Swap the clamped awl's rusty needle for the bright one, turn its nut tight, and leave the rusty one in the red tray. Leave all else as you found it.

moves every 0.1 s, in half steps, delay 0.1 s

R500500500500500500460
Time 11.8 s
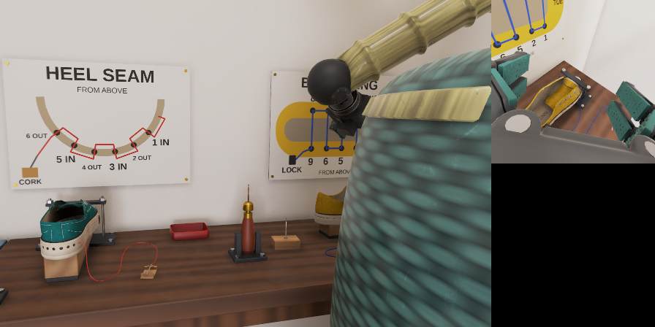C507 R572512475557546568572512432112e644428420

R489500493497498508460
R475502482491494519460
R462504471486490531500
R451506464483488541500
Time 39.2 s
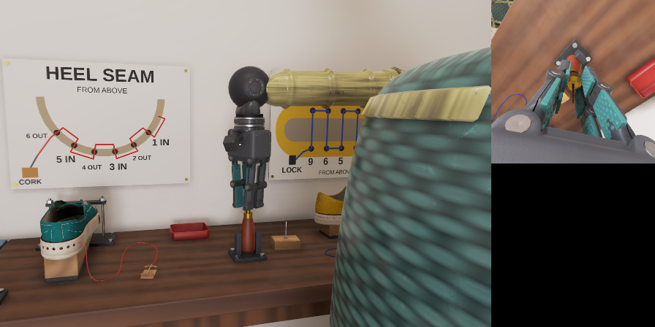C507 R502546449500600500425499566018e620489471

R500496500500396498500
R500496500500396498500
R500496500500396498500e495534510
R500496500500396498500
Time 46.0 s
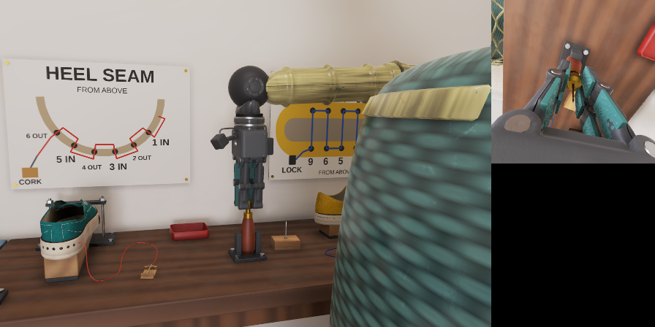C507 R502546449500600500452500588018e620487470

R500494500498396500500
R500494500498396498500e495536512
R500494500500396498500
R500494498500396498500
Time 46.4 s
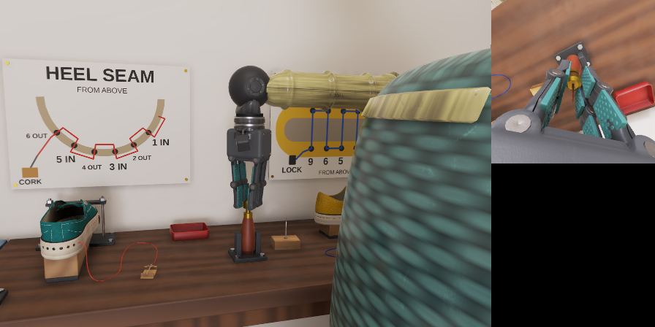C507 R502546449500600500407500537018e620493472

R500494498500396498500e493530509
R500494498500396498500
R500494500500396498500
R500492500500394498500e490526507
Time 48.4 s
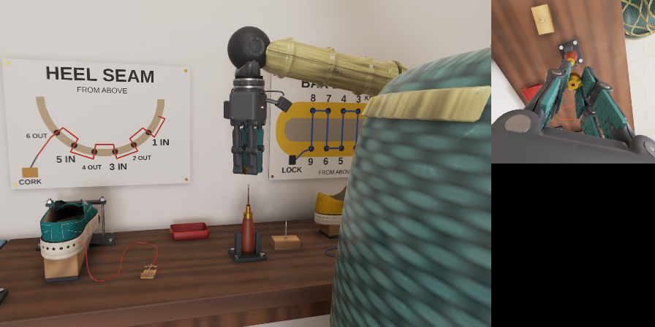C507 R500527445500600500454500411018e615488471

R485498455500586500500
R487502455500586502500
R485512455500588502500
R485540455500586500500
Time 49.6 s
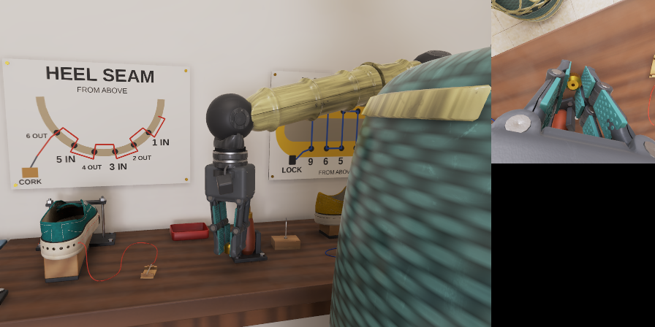C507 R493565423501600500408500539018e601482468

R500534500500502500500
R500520498
R500512500
R500508500
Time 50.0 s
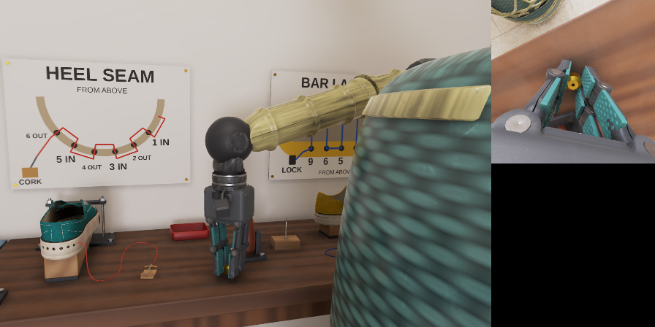C507 R493571422500600500409500541018e600484469

R500508500500500500517
hold
hold
hold
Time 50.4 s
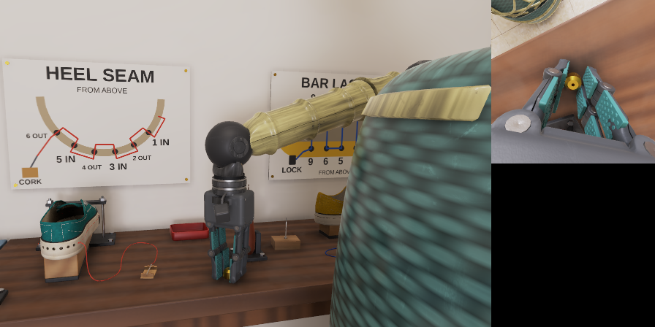C507 R493573422500600500409500541036e600485469

hold
hold
R500486500
R500470500500500502492
R502450502502506504500
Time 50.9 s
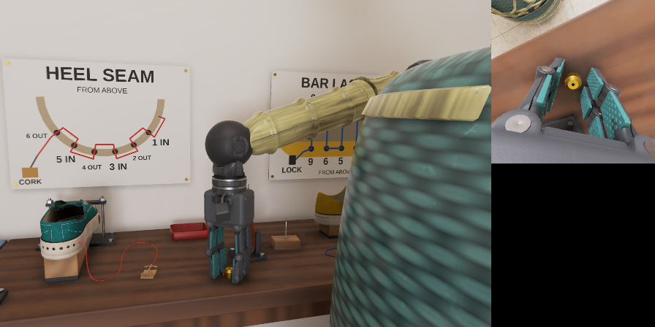C507 R493571422500600500409500541036e601483468

R504432506507514508500
R507414512513530519500
R509402515520544529500e566430467
R514396521519552535500
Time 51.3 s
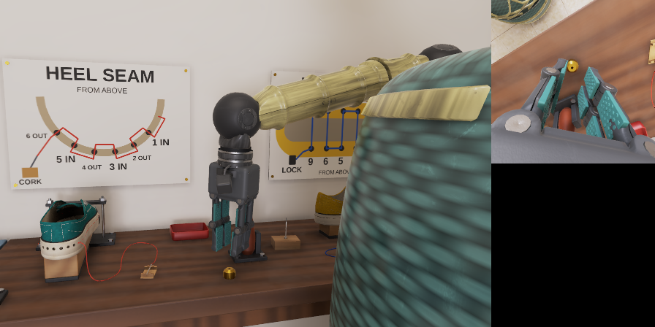C507 R494555425490599508418487555027e611470463

R514400523515556539500
R516416525509562539500
R518436527501566538500
R518464531491570537500e555484484
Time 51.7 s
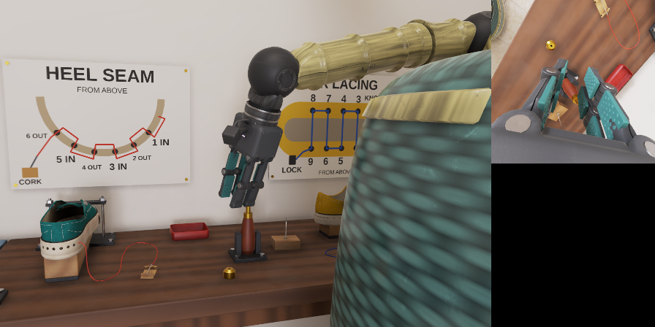C507 R498534430471592526457463582027e627458455

R521484533483574535500e548500492
R523496534479574536500e544504493
R522498530479574536500e544506495
R522498530477572536500e542510497
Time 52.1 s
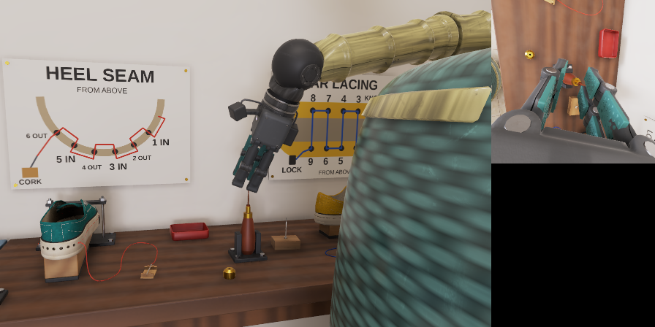C507 R502531437463587533517471594027e638459453

R520500531477568536500e540514499
R518500525480556530500
R513500517486542523500
R505500510491522513500
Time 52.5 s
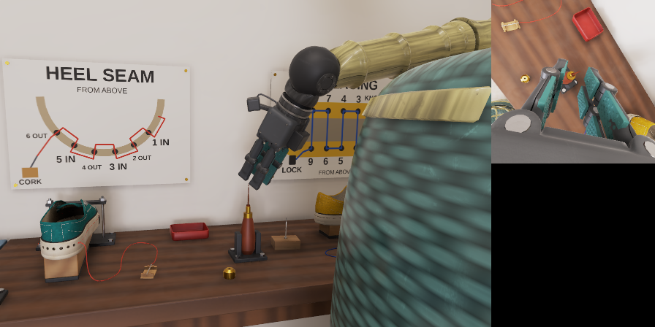C507 R506531443459583537559493581028e644461453

hold
R500500500500502500500
hold
hold
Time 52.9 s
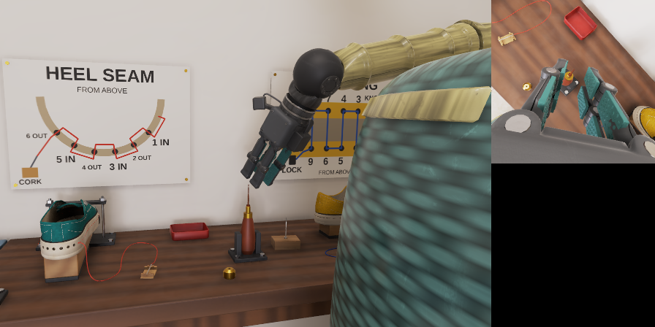C507 R507531444458583538567500574028e645462453

R498508502500500500492
R496518502
R492528505
R490534507
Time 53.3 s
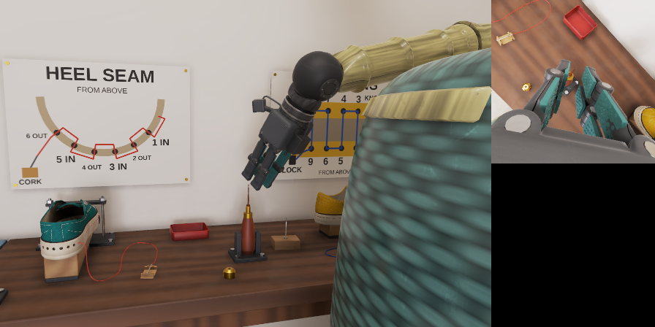C507 R507534444458583538567500574020e644463454

R492536505
R492534505
R494530504
R494524504
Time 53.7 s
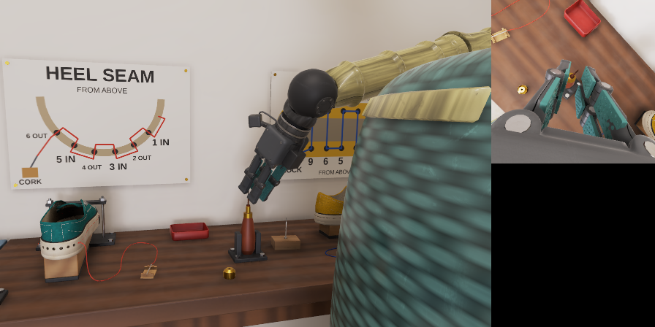C507 R505540445458583538567500574020e641465456

hold
hold
R500500498500500500480
hold
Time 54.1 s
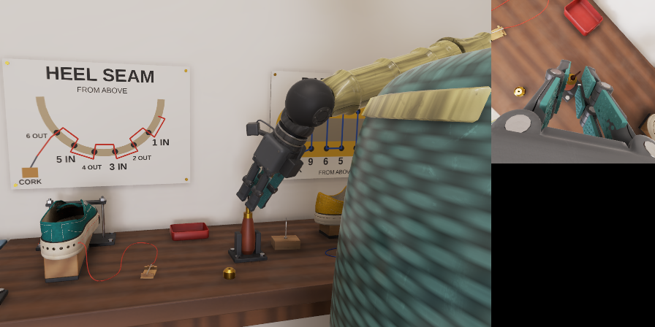C507 R504544446458583538567500574019e640466457

R500500500
hold
R500498500
R500492500
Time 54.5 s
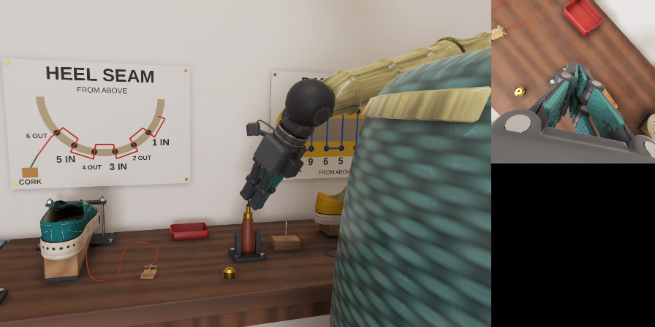C507 R504544446458583538567500574002e640466457

R500486500e504500500
R500480498
R500478500
R500480500
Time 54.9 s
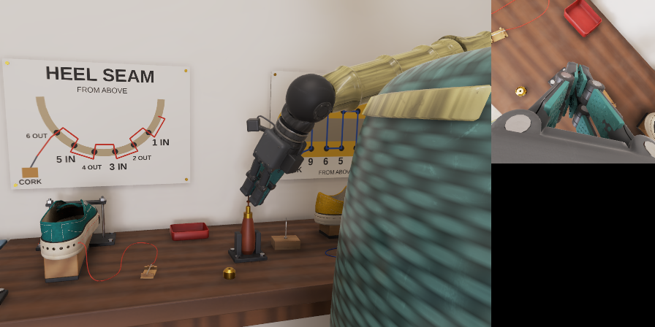C507 R504540446458583538567500574002e641465457

R498484500
R498492500
hold
hold
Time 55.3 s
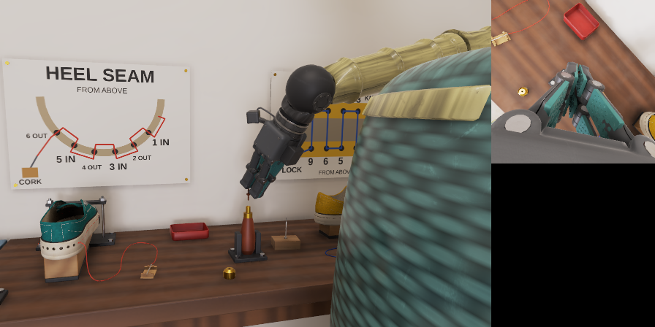C507 R504538446458583538567500574002e641464456

R492490507508484493500
R485482513515468485500
R475492520520450478500
R468508529528434472500
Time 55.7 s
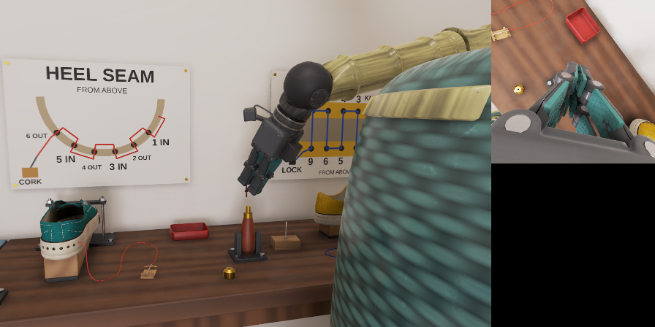C507 R503536447458583537558492581002e641463456

R464516533532426469500e475514514
R464516531534424469500e473516516
R464514531536424471500e475514514
R464516531534424471500
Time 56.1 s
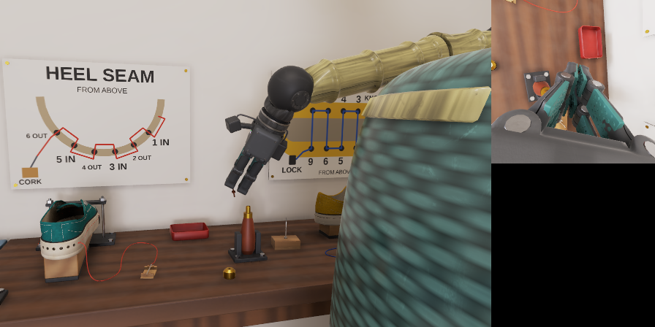C507 R494539455457584534497461592002e634466459

R464516531534424471500
R464514533536422471500
R466516531536422473500
R466516531534424473500
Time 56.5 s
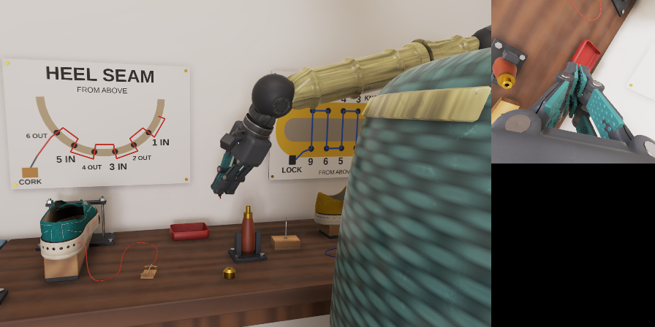C507 R487542461457584531446448566002e629468461

R464516531534424475500
R464516531536422475500e471522514
R464516533536422475500e473524516
R464516533536422477500e473522514
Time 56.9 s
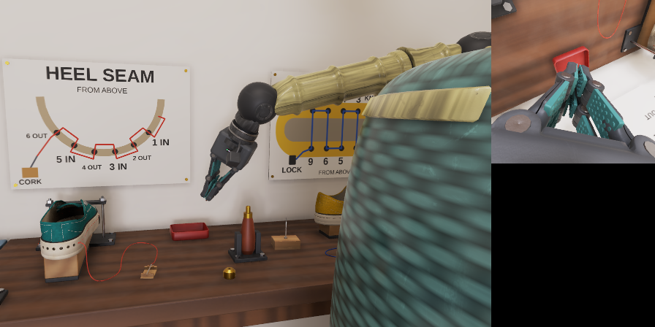C507 R479546469455585528412453501002e621473464

R464514531536422477500e471522512
R466516529536422477500
R466516531537422479500
R466516531537426481500
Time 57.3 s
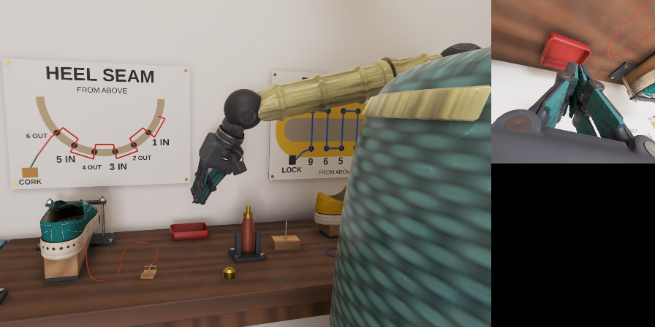C507 R471550476455586524423476440002e615478467

R470512526531436484500
R477508518525450486500
R489504509514472493500
R496500502
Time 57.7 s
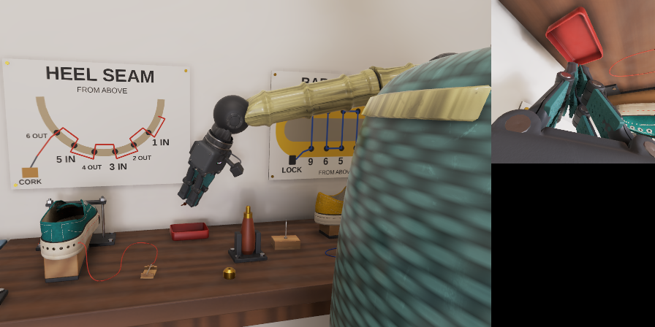C507 R465552481454586522453498412002e610481468

hold
hold
R498518502
R496536502
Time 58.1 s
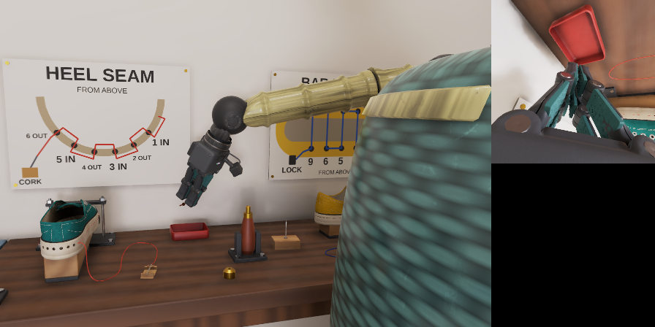C507 R465553481454586522456500410002e610482469

R492550505
R494554504
R496548502
R498538500
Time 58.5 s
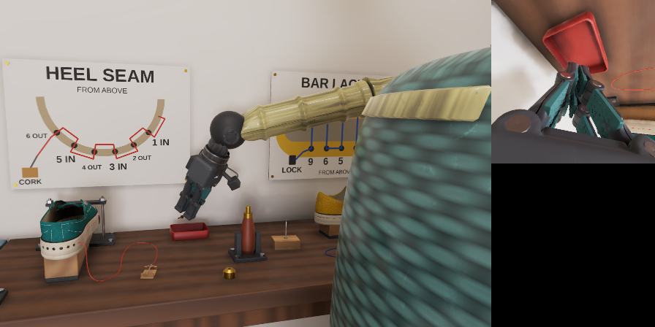C507 R464564482454586522456500410002e607487470

R500528500
R500520500500500500510
R500510498500500500509
hold
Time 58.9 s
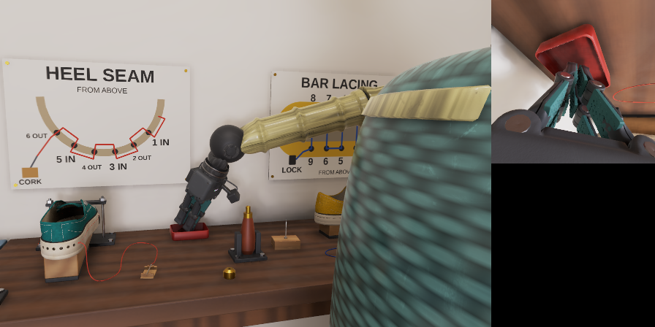C507 R464569482454586522456500410016e607489471

hold
hold
hold
hold
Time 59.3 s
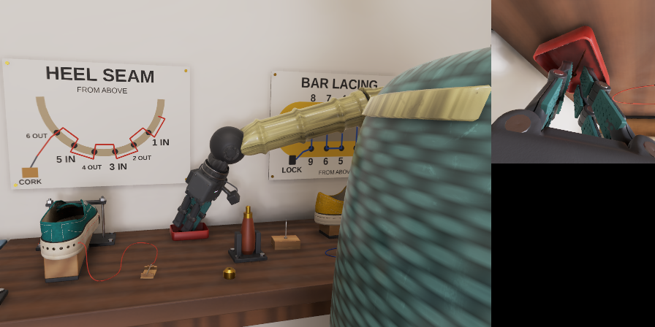C507 R464569482454586522456500410015e607489471

R500482500
R502464500502500500504
R519446492502504500500
R541438485500510500500e541464487
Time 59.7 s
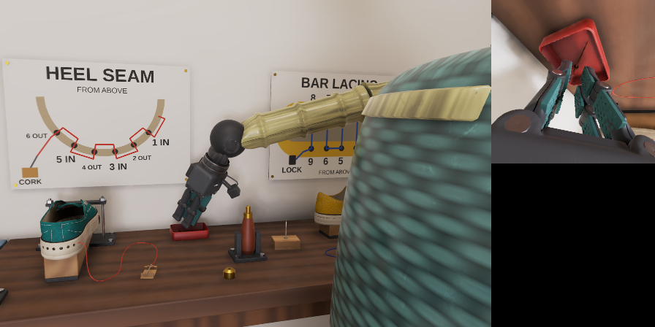C507 R464564482454586523456500410019e607487470

R567430481500516500500
R586432475500518500500
R600444468500522500500
R610462466500524500500
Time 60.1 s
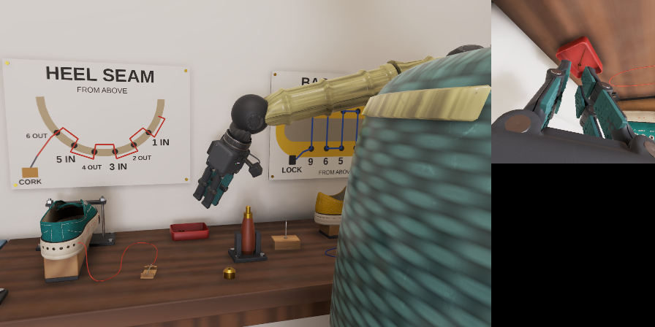C507 R480549477456585529445500416019e620477466

R614484465502526500500e592470469
R618500465502526502500e594484471
R618512465502526502500e594492471
R614516465502524502500e588498471
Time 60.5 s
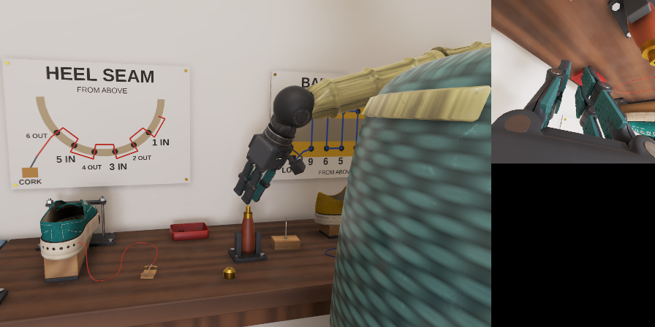C507 R505547469461584538430500428019e641470459

R594518471502520502500e574506476
R569516479500516502500
R537510489500510500500
hold
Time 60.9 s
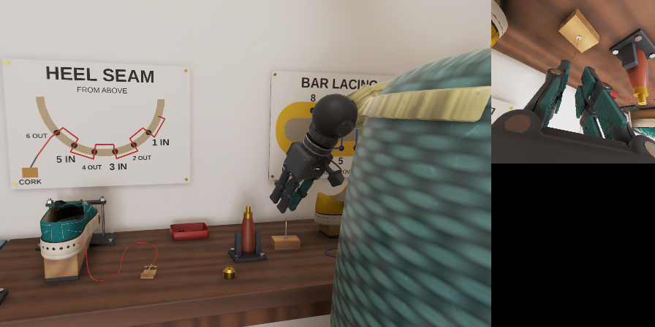C507 R524550464465582545421500439019e659471454

hold
hold
R500512500
R498522502
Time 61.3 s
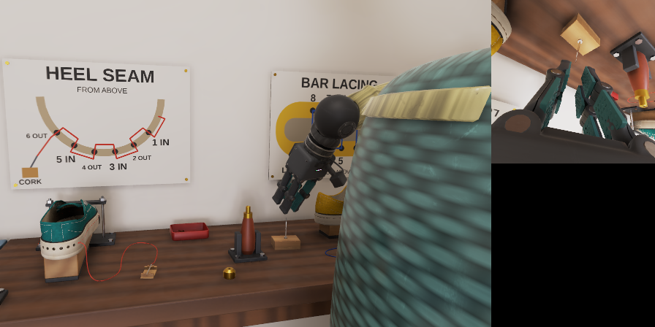C507 R524551464466583545421500439019e659471454

R496532506
R494538506
R494540506
R496540506
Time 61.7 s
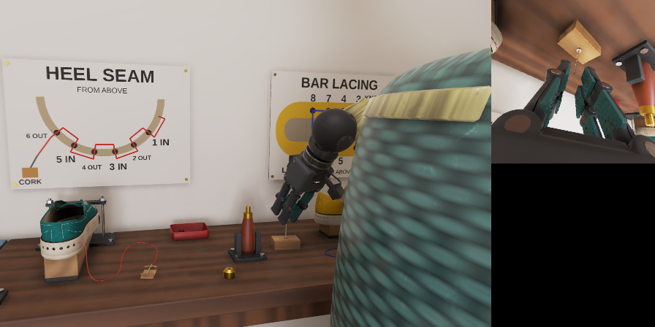C507 R523559465466583545421500439019e656474457

R498532504e493522515
R498522502
R498512502
hold
